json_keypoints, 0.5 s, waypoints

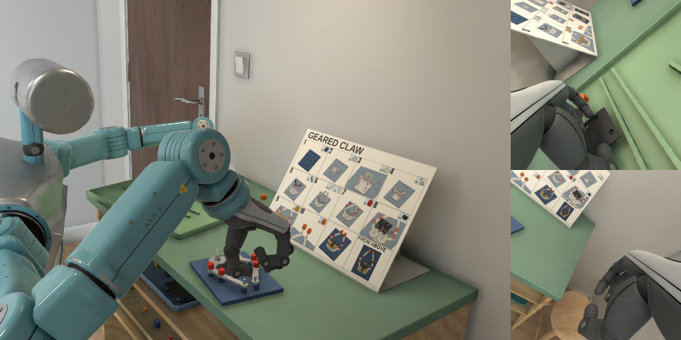R 490 -392 208, 0 0 -100, 99 15 0, 8, tips 18 30 107, 18 63 108, 6 43 74. L 650 421 19, 0 0 -100, -61 79 0, 28, tips 17 -18 107, 16 -78 108, 6 -44 68. Base. Camera 272 -1008 574, 30 90 -30, 95 -30 5
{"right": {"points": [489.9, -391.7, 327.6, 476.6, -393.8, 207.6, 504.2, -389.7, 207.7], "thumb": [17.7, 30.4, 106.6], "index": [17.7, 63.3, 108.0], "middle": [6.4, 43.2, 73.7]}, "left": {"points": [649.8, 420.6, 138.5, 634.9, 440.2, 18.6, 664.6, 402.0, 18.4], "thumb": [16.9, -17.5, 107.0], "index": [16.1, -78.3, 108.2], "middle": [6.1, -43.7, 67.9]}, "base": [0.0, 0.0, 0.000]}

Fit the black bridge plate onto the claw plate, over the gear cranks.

{"right": {"points": [489.6, -391.9, 327.8, 476.4, -394.0, 207.8, 503.9, -389.8, 207.9], "thumb": [17.7, 29.7, 106.7], "index": [17.7, 63.2, 107.9], "middle": [6.4, 43.3, 73.9]}, "left": {"points": [649.9, 420.9, 183.5, 639.5, 434.6, 63.6, 660.0, 408.3, 63.5], "thumb": [16.3, -20.9, 105.5], "index": [16.5, -72.2, 106.6], "middle": [6.1, -43.7, 64.4]}, "base": [0.0, 0.1, 0.000]}
